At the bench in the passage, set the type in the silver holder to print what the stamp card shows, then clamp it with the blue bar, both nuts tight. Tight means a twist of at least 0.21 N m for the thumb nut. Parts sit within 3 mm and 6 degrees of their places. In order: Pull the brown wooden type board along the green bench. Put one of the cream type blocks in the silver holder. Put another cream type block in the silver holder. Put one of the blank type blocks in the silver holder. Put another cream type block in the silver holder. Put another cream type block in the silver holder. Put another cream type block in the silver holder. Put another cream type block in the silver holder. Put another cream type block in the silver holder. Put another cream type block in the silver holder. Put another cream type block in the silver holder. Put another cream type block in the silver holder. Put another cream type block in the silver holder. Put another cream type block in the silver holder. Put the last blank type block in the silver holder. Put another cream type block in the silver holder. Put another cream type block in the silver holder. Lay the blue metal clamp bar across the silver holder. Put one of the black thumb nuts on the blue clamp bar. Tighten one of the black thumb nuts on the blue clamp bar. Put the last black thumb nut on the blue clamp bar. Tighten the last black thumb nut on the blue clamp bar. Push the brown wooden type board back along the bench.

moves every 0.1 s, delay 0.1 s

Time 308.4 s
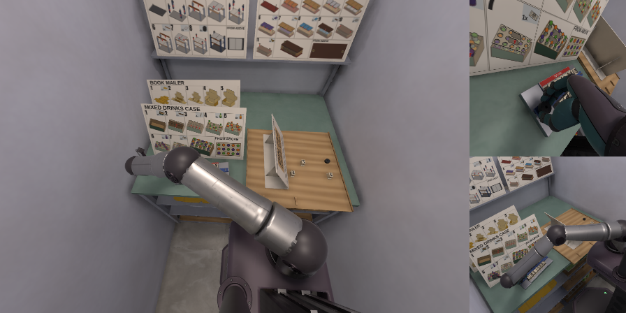C557 R424698353503600502584496554019t515530624i525562625m506565625r489543556l478542551e467596305 E503557

hold
Rt502519494i497489496m500490496
Rt501507498i499496499m500497499
Rt500499500i500501500m500501500
Rt500497500i500503500m500503500
Rt500495500i500504500m500504500
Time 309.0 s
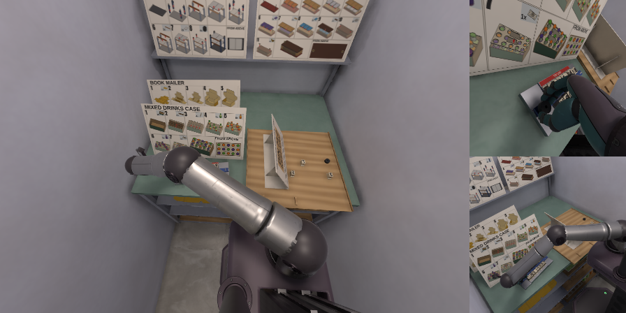C557 R423698353502600502585497553023t515528624i525565626m506567625r489543556l478542551e467596306 E503557

Rt500494500i499506500m500505500r500500503l501498503
Rt500496500i499506499r500499504l500499503
Ri499503500m500501500r501498507l500499504
R501499499500496500500i499500500r500499504
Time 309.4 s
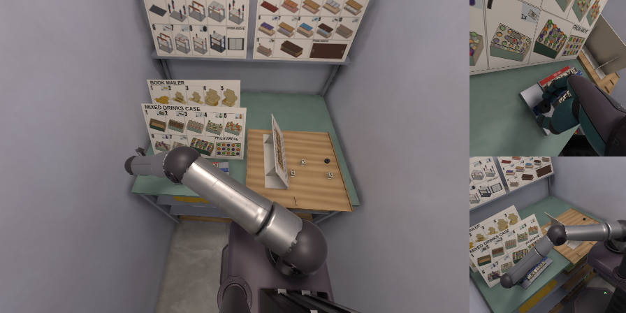C557 R423698353502600502584497554034t515523624i524571625m506572625r490542559l478541554e467596306 E503557

R502499499500479500500r500501503
R502498499500458500500i500499500r500500502l501498503e506462491
R502498499501443500500r500500502l501498503
R502498498501437500500l501499503
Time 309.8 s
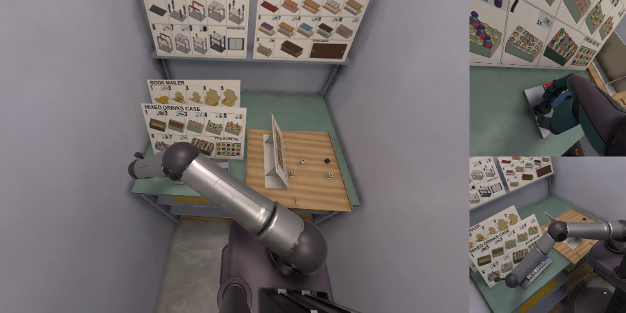C557 R423698354502600502564497577034t515523624i524571625m506571625r490541564l478539557e468590305 E503557

R502498498501436500500r500499501e513459490
R502499498500438500500r500499501
R503499497500448500500
R503499497500459500500r500500501e501486487
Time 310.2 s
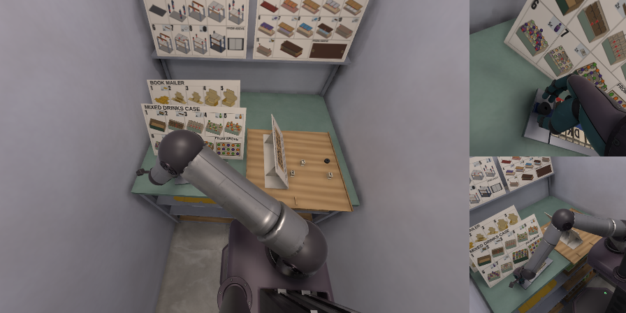C557 R423697354500600504494496600033t515523624i524571625m506571625r490540565l479539559e472575302 E503557

R503499498500467500500
R503500498499470500500e511494512
R504501499499468500500e533496545
R503500500499464500500e553500568
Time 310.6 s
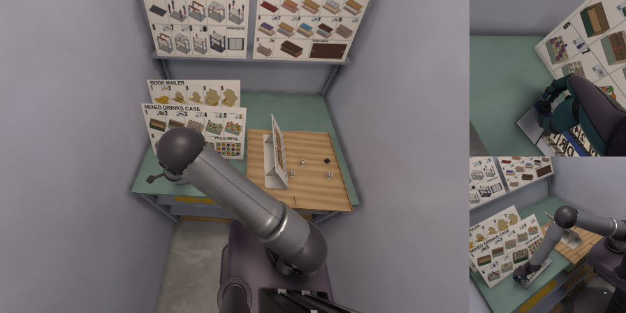C557 R424698353499600503453497588033t515523624i524571625m506571625r490540566l479539559e474570300 E503557

R501498501500461501500
R499497501500454502500
R499497500500447502500
R501497501500440502500
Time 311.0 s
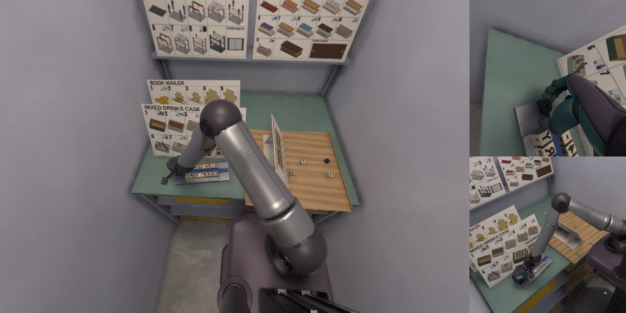C557 R424698352498600501416498555033t515523624i524571625m506571625r490540566l479539559e492571322 E503557

R501497503500437502500e566550552
R502497505500436502500
R501497505500436502500
R501498504500437502500
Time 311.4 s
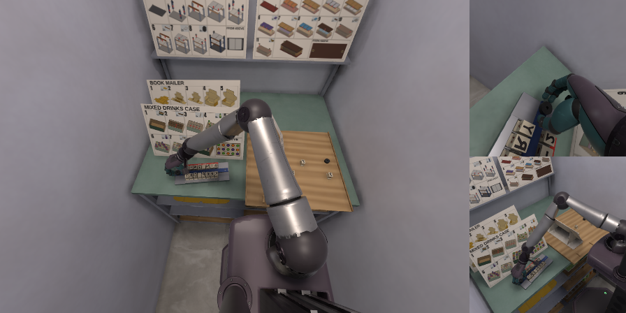C557 R423698352498600500402498482033t515523624i524571625m506571625r490540566l479539559e513586340 E503557

R501498503499437501500i500499500m500499500
R501499501499450501500t500510500i500495500m500490500
R501498500499470501500i500495500m500495500
Rt500504500i500495500m500495500
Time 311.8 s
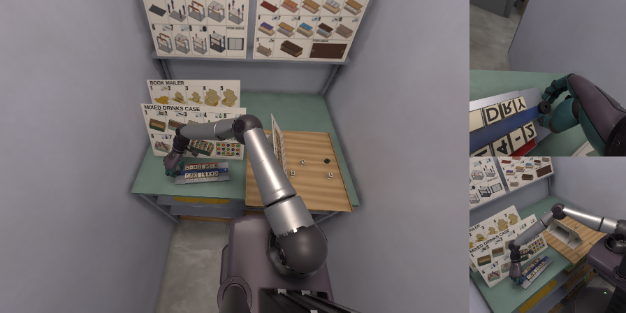C557 R424698353498600498436497424025t515527624i524568625m506566626r490540566l479539559e510603343 E503557

Rt500498500i500495500m500500499
R500499499500514500500t500505498i499497499m500495498r500500499
R500499499500535500500t501517495i499492497m500490496r500500497l500501498
R501499499500553500500t502525492i498490496m500488495l501500497
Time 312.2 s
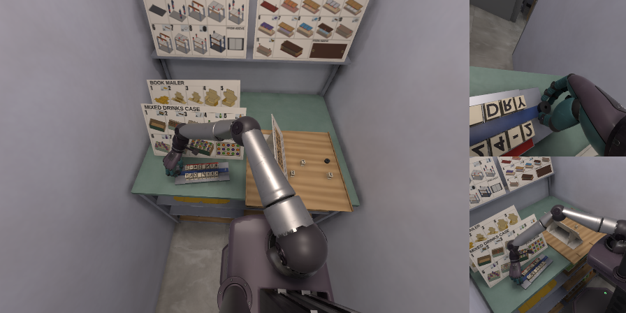C557 R424698353498600497433497426022t515528624i524564625m506565625r490540566l479539559e509605343 E503557

R501498498500561500500t502519494i499492497m500491496r500500497l501500497
R501498497500563500500t502519493i498491497m500490496r500500497l501500498
R500499497500564501500t503522492i498490497m500489496r500500497l500500498
R500499497500564501500t503525491i498489496m500487495r500500497l500500498
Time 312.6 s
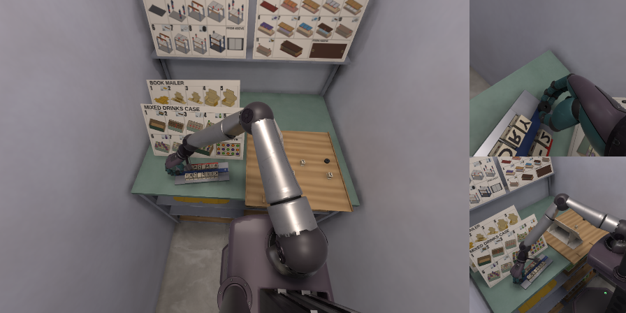C557 R424698353497600499401497489019t515530624i524564625m506564625r490540562l479539556e516590342 E503557

R500499497501564500500t504526490i498488496r500500497l500500498e430452445
R501499498501558500500l500501498
R501499498501550499500r500501497l500501498
R501499499501543499500
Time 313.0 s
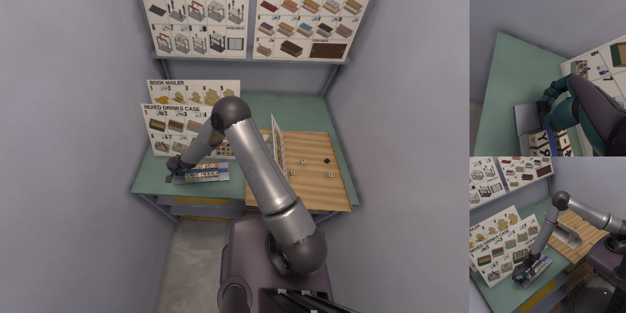C557 R424698353497600501419497559019t514531623i524564625m507565625r490540559l479540553e498573327 E503557

R501499499501539499500e432495423
R500498499501535499500t503525491m499486494r500501499l500501499e443501428
R499497499501531500500e463506452
R499498499501528500500t501519494i498490497m499489496r499501499l500501499e486507485
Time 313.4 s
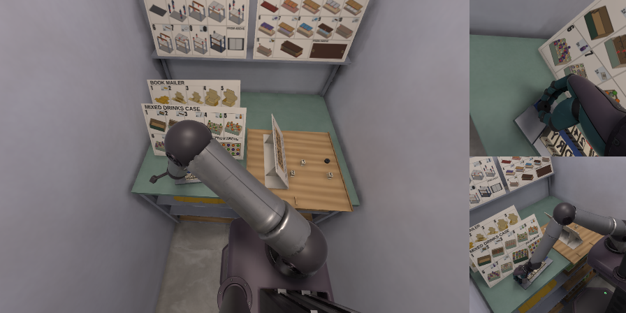C557 R424698354498600502455497589019t516531624i524564625m506564625r490541557l478541552e477570304 E503557

R499498499501528500500t501519494i498491498m499490496r499501499e500508509
R499498500500538500500t502522492i498490497m500489495
R499498500500550500500t503525491i498489497m500488495r500501500
R500499500499559500500t503527490i498489496
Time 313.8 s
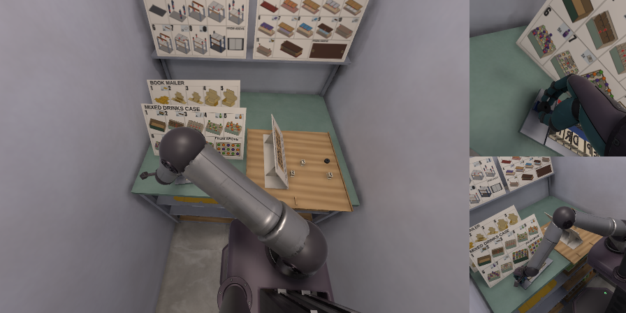C557 R423698354499600504493496600019t515529624i524563625m506564625r490542556l478542551e473573302 E503557

R500499499499563499500
R500499499499564500500
R500499499499562500500
R500499498499546500500e490544504
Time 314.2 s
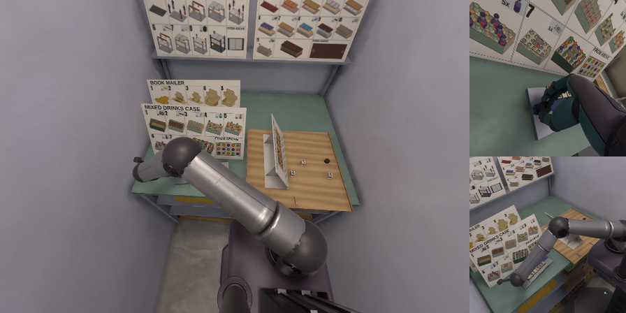C557 R424698354502600503563497577019t515530624i524564625m506564625r490543556l478542551e470585305 E503557

R501498498500525500500
R501498498
R501498498500502500500t502523492i499489497
Rt502526490i498488496m500487494
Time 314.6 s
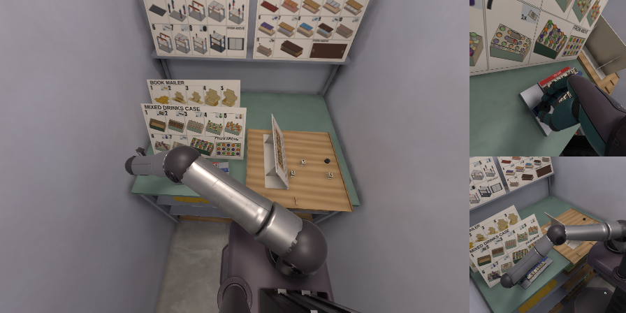C557 R424698353503600502584497554019t516530624i524564625m506564625r490543556l478542551e467595306 E503557

hold
Rt501522492i498489496m499489495
Rt500509497i499495499m500495498
Rt500499500i500501500m500501500
Rt500497500i500503500m500503500
Rt500496500i500505500m500504500
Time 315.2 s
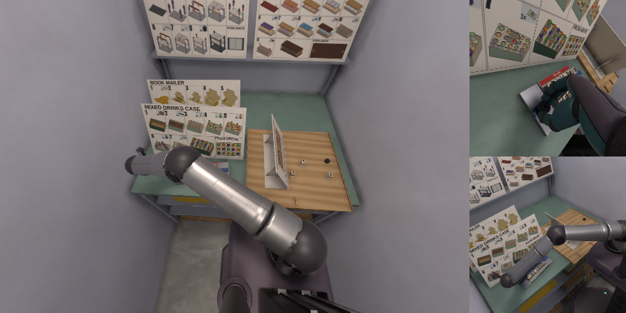C557 R424697353503600502585497553022t516529624i524566625m506566625r490543556l478542551e467596306 E503557

Rt499494500i500505500m500505500r500499502l500499503
Rt499496500i499504500r500498506
Ri499501500m500502500r500499505l501498506
R501500500500498500500
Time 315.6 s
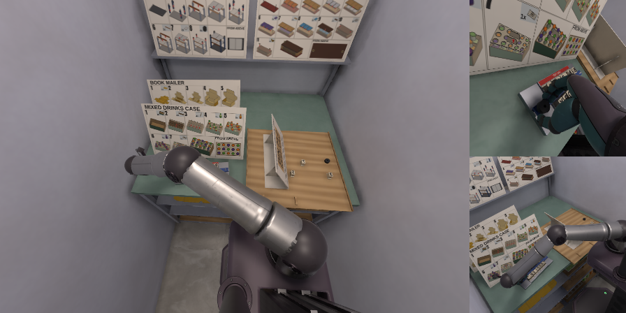C557 R423697353503600502584497554033t515524624i524571625m506571626r490541560l478541554e467596306 E503557

R501500500500482500500r500500502l500500503
R501499500501462500500r500500502l500500502
R501498499501445500500r500500502
R502498498501438500500r500500502
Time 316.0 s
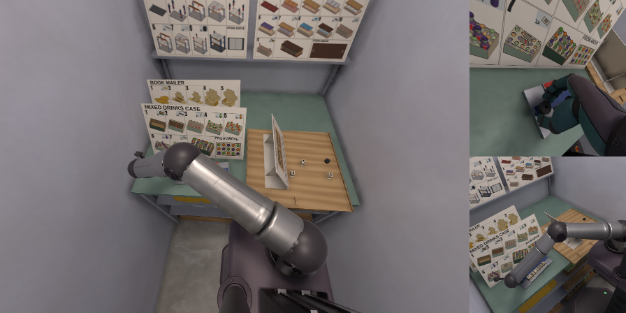C557 R423698354502600503567497574033t515523624i523571625m506571625r490541563l478540558e468591306 E503557

R502498498500436500500l501500501e514457492
R502498498500437500500r500500501
R502499497500445500500r500499501
R503500497500455501500e503484489
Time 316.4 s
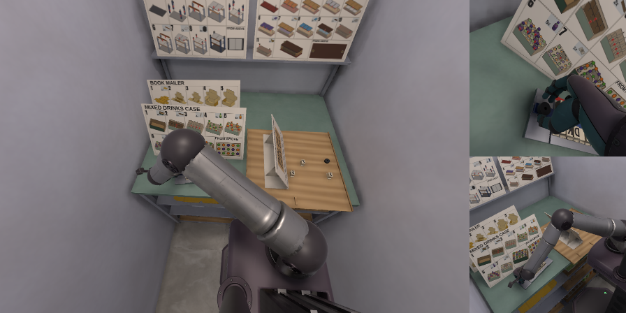C557 R423697354500600504497496600033t515523624i523571625m506571625r490541565l479539559e473576303 E503557

R503500498500464501500r500499501
R503499498499467500500e511493509
R503500498499466499500e533496541
R503500499499462500500
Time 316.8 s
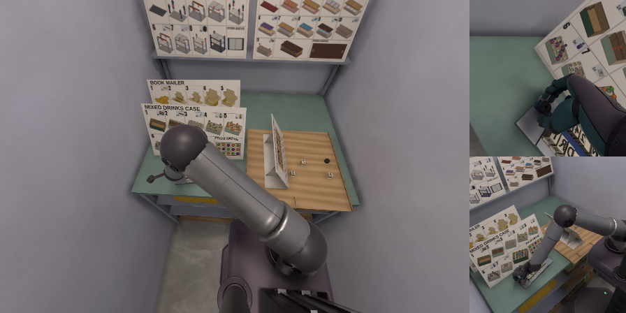C557 R424698353499600503453497588033t515523624i523571625m506571625r490540566l479539559e475570302 E503557

R502499501500459501500
R500498501500452502500
R500497500500444502500
R500497501500439502500
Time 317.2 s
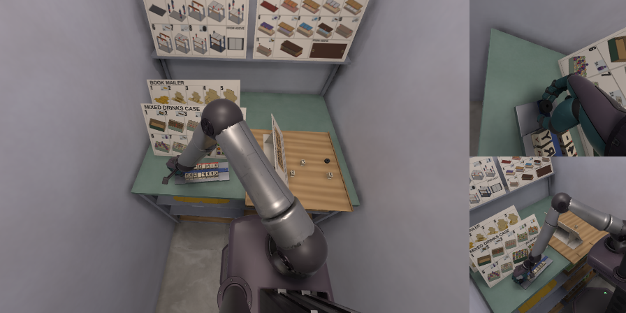C557 R424698352498600501415498552033t515523624i523571625m506571625r490540566l479539559e492572322 E503557

R502496504500437502500e565552551
R502497505500437502500
R501497504500436502500
R501498503499436502500
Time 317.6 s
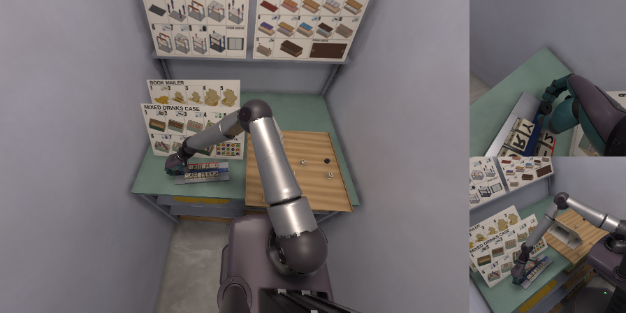C557 R424698353498600500402498479033t515523624i523571625m506571625r490540566l479539559e514587341 E503557

R501498503499438501500t500502500i500497500m500496500
R501499502499454501500t500509500i500495500m500495500
R500499500499475501500i500495500m500495500
Rt500503500i500495500m500495500
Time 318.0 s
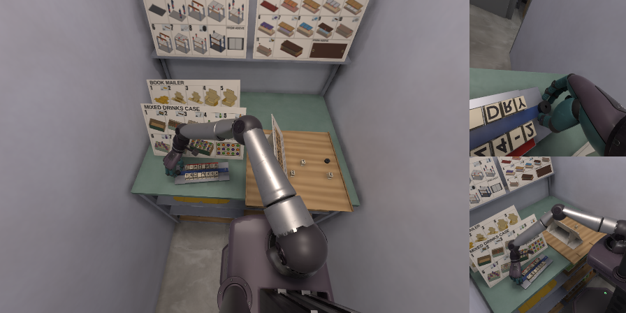C557 R424697354498600498436497423024t515528624i523567625m506567626r490540566l479539559e510604343 E503557

R501498499500500500500i500499500m500498500
R500499499500517500500t501512497i499494498m500494497r500500499l500500499
R500499499500538500500t502523492i499489496m500489495r500500497l500500497
R501499498500555500500t503528489i498487496m500487494
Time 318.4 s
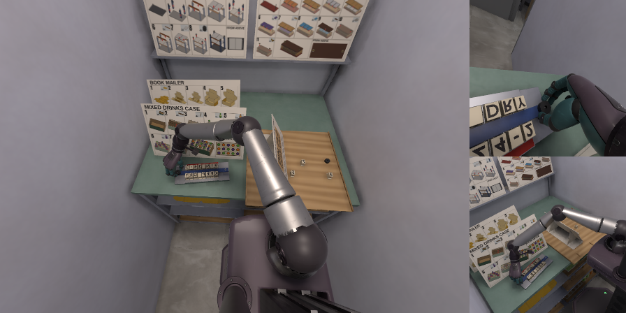C557 R424698354498600497431497427021t516529624i523565625m506565625r490540565l479539559e509605343 E503557

R501498498500562501500r500500497
R500498497500564501500m499487495r500500497l501501498
R500499497500564500500t502526490l501501498
R500499497501564500500r500500497l501501498
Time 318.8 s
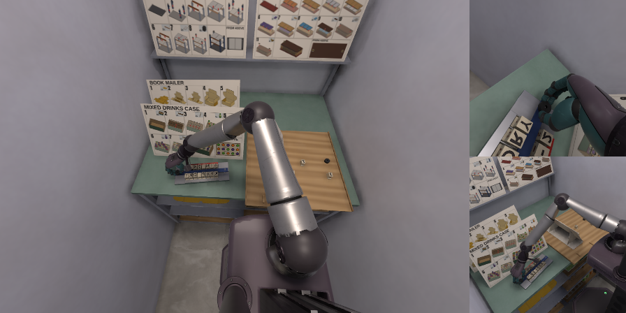C557 R423698353497600499400497493019t515530624i523564625m506565625r490540561l479540555e516590342 E503557

R500499498501563500500i499488496l500500498e424451440
R501499499501557500500t504526490m500486494r500501497l500500498
R501499499501548499500e427478431
R501499499501541499500r500501498l500501498
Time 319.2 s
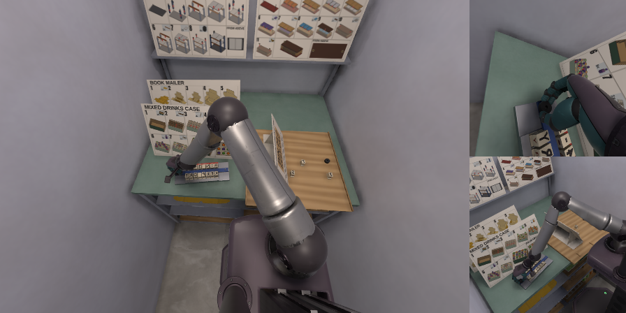C557 R424698353496600501421497561019t514531624i524564625m506566625r490540558l479540553e496573325 E503557

R501499499501536499500
R500498499501532499500
R499498499501528499500r499501499e462508448
R499498499501525500500e482507477
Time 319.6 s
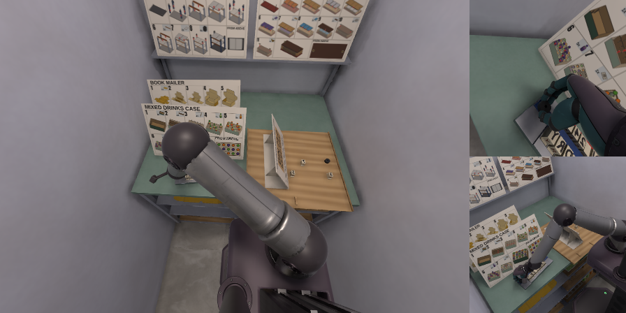C557 R424698353498600502454497589019t516531624i524564625m507566625r490541557l478541551e476570302 E503557

R500498499501524500500e499506506
R500498500501529500500r500502499
R500498501500542500500
R500498500500554499500
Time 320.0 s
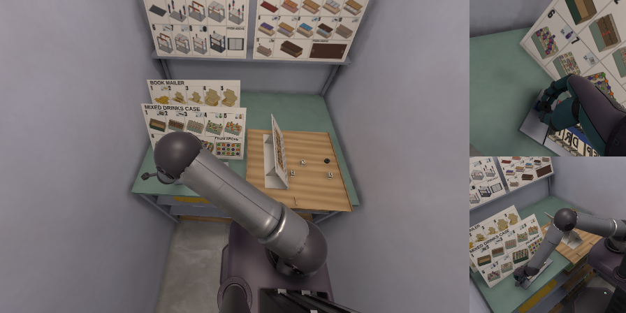C557 R423698353499600504486496599019t515530624i524564625m507565625r490543556l478541551e472572298 E503557

R500498500499561499500
R500498499499563499500
R500498499499564500500
R500498498500556500500
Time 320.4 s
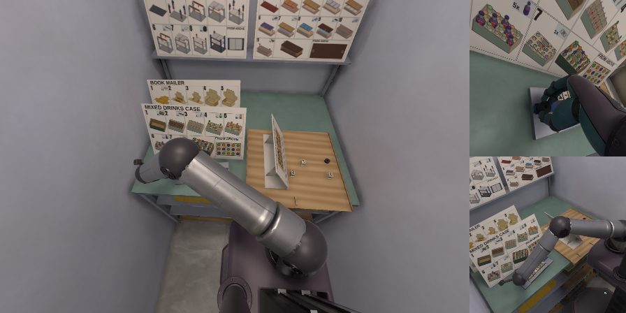C557 R424698354502600503555496583019t515530624i524564625m507565625r490543556l478541551e469583303 E503557

R501498498500536500500
Rt504526490
hold
hold
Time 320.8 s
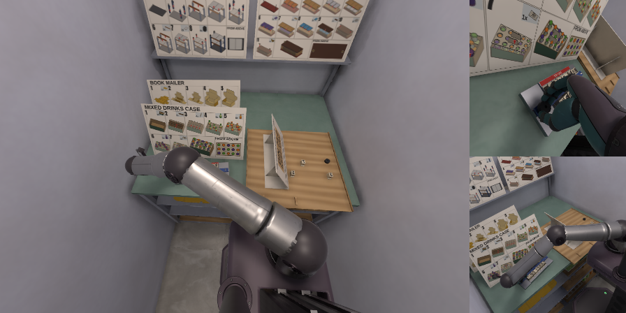C557 R424698354503600502584497554019t516531624i524564625m507565625r490543556l478541551e467596306 E503557

hold
Rt501516495i498492498m499492497
Rt500503500i500499500m500498500
Rt500498500i500502500m500502500
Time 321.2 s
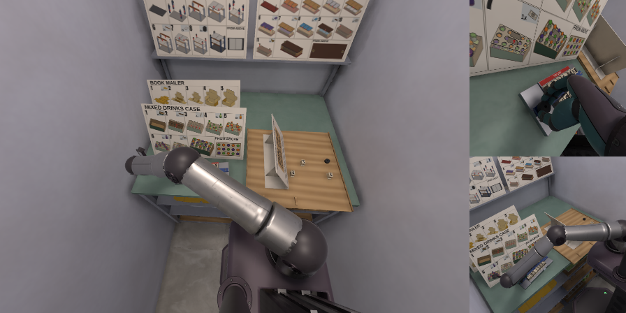C557 R424698354503600502584497553020t517530624i524565625m507565625r490543556l478541551e467596306 E503557

Rt500497500i500503500m500504500
Rt500494499i500505499m500505499r500499501l500499501
Rt499494500i500505500r500499502l501498503
Rt499496500i500503500m500501500r500498506l500498505
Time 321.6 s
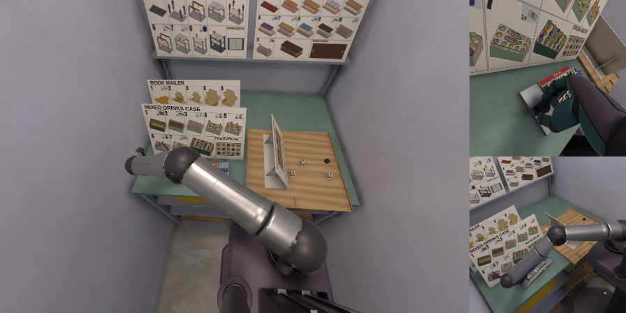C557 R423698354503600502584497554030t517525624i524569625m507570625r490543556l478541552e467596306 E503557

Ri499500500r500499504l500499503
R501499499500492500500t499500500r500499507l500500502
R501499500500472500500r500499505l501500502e502475492
R501499500500453500500r500499503
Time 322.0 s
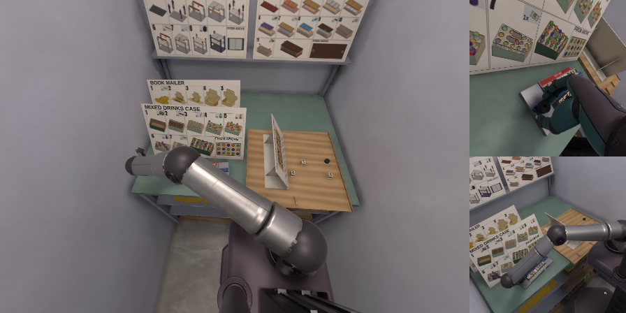C557 R423698354503600502581497558033t515523624i523570625m507571625r490541563l478539556e467596306 E503557

R502498499500441500500r500500502
R502498498501437500500r500500501l500500502e513454489
R503498499501436501500
R502499497500440500500l500500502e509469488
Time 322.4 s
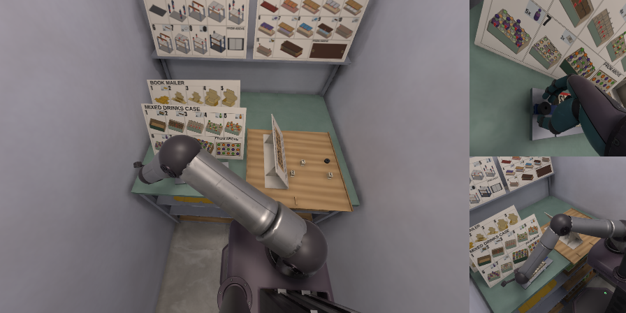C557 R423698354501600504525496597033t515523624i523570625m507570625r490540566l479539558e470580303 E503557

R503499497499452500500
R502500497500463500500e498489485
R502500498500470500500
R503500497500472500500e511495513
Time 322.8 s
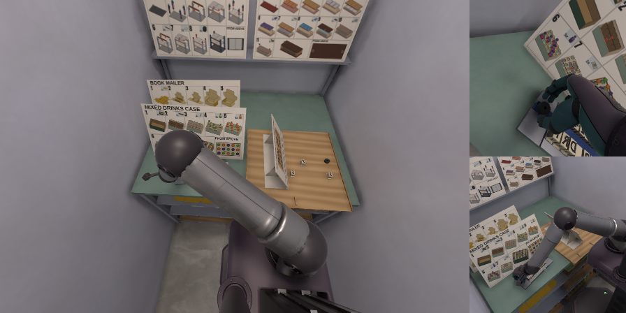C557 R423698354499600504469496595033t515523624i523570625m507570625r490540566l479539559e472572299 E503557

R504500498499469500500e535495547
R503500500499465501500e555499570
R501498501500461501500
R500497501500455502500
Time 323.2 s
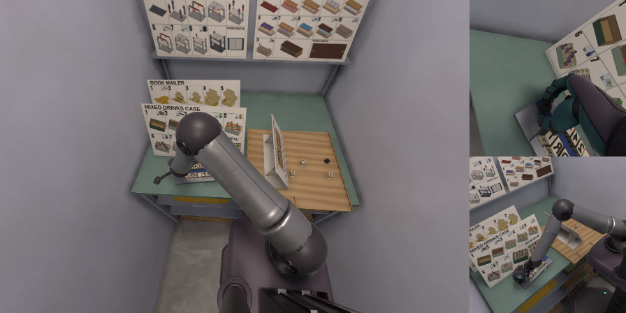C557 R424698353499600502435498576033t515523624i523570625m507570625r490540566l479539560e481570310 E503557

R499497500500446501500
R500497501500440502500
R501497503500437502500e568551554
R502496505500437502500
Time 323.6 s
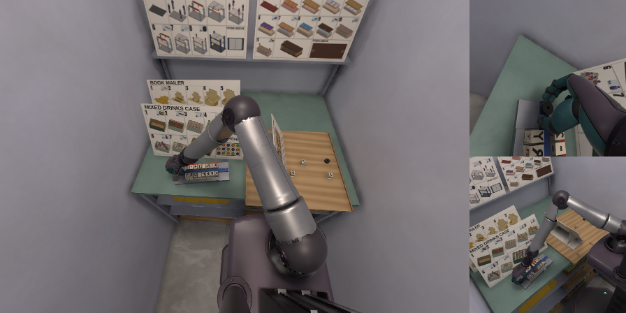C557 R423698352498600500402498521033t515523624i523570625m507571625r490540566l479539560e504577333 E503557

R501496504500436502500
R501498503499436502500
R501499503499436501500m500499500
R501499502499450501500t500510500i500491500m500495500
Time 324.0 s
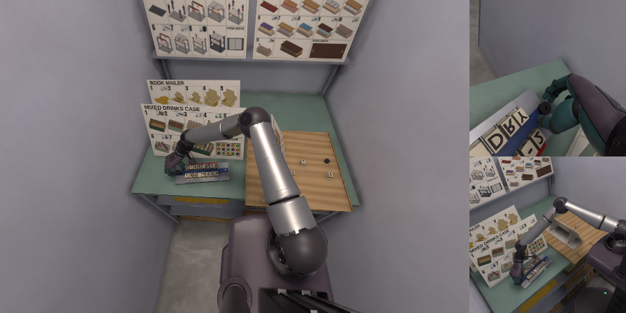C557 R424698353498600499416497447033t515523624i523570625m507570625r490540566l479539560e515595343 E503557

R501498500499471501500
Rt500504500i500496500m500495500
Rm500499500
Rt501511497i499494498m499494498r500500499l500500499
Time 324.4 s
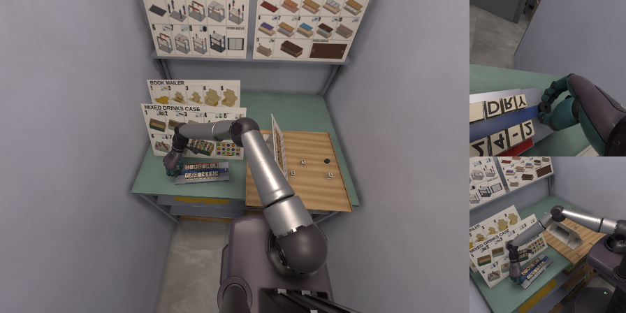C557 R424698354498600497439496421023t515528625i524565626m507567626r490540566l479539560e508606342 E503557

Rt502521493i499489497m499490496r500500497l501500497
Rt502519494i499490497
Rt502519494i499490497m500490496r500500497l501501497
R500498499500513500500r500500497l501500498
R500499499500534500500r500500497l500500498
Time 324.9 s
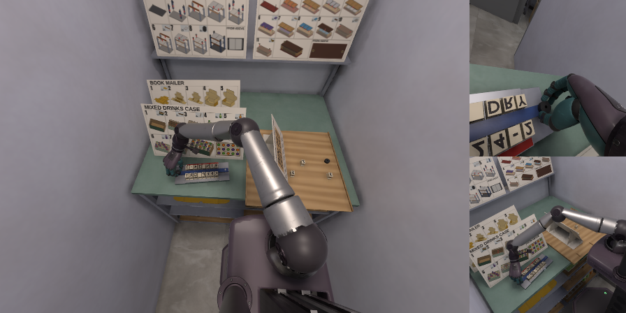C557 R424698354498600497439496421020t515530624i524563625m506566625r490540563l479539556e508606342 E503557

R501498498500552500500r500500497l500500498
R501498498501561500500
R501499497501563500500t501520493r500501497l500501498
R500499497501564501500t502523492i497489497m499489496l500501498
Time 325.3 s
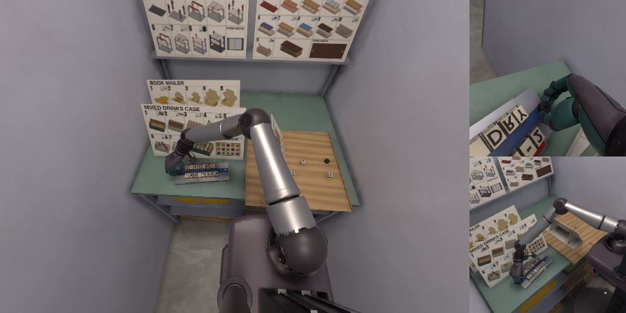C557 R423698354497600498408497461019t515530624i525563625m506565625r490540560l479540554e516595343 E503557

R500499497500564501500t503526490i497488496m499488495
R500499498500564500500t504527490m500487495r500501498l500501499e430451445
R501499499501559500500l500501499
R501499499502551499500i498487496r499501499
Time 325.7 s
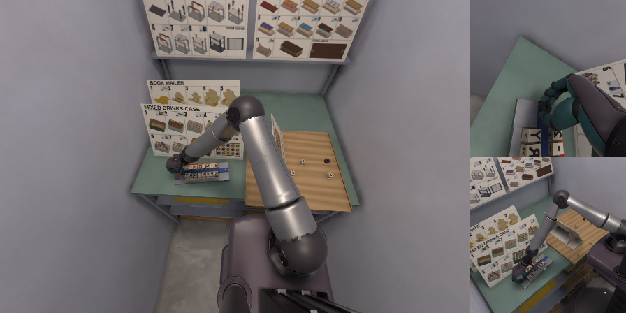C557 R423698353496600499407497536019t514530624i523563625m506565625r490541557l479541552e504577332 E503557

R501499499502543499500r499502499
R501499499501538499500
R500498499501533499500t504525490
R499498500501529500500t503524491e461508447
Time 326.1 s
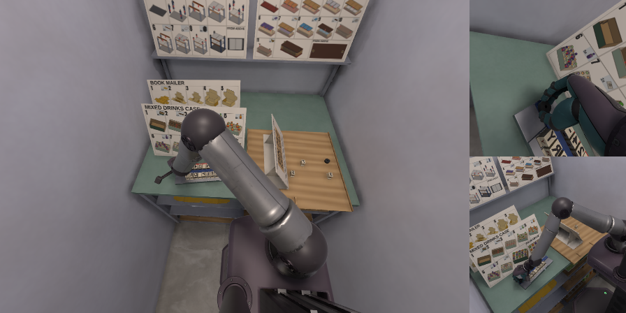C557 R424698354497600502441497581019t515531624i524564626m507565625r490543556l478542551e481570309 E503557

R499498499501526500500e482508477
R500499499501526500500t502524492i498488496m499488495e499506505
R500499499500531499500t502523492i498489496m499489495
R500499500500544499500t502522492m499490495
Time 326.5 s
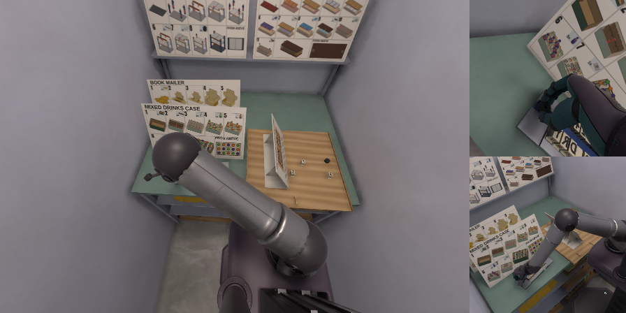C557 R424698354498600504472496596019t515530624i524563625m506565625r490543556l478542551e472572298 E503557

R500499500499555500500t502521493i498490497m500490496
R500499499499562500500m500491496
R500499499499563500500t503524492m500490496
R500499499500564500500i498489496
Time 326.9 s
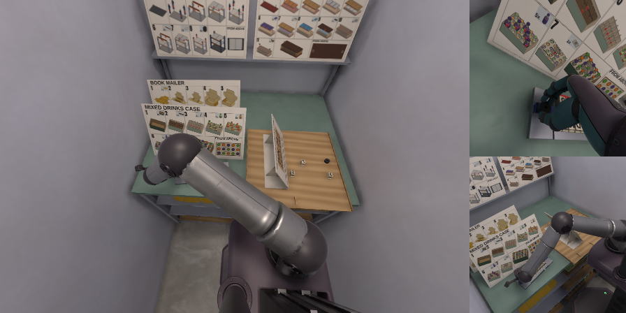C557 R423698354500600504531497595019t515530624i524563625m506565625r490543556l478542551e470580303 E503557

R501499499500554499500
R501499498499534500500
R501499498499514500500t503522492i498489496
hold
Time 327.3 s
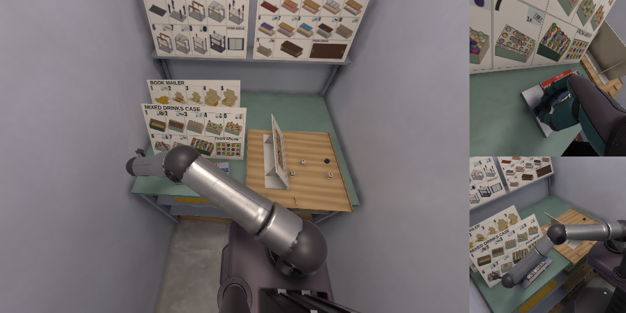C557 R424698354503600502583496556019t515530624i524563625m506565625r490543556l478542551e467596306 E503557

hold
Rt502524491i498488496m500489495
Rt501513496i499493498m500494498
Rt500501500i500499500m500499500
Rt500498500i500502500m500502500
Rt500496500i499504500m500504500
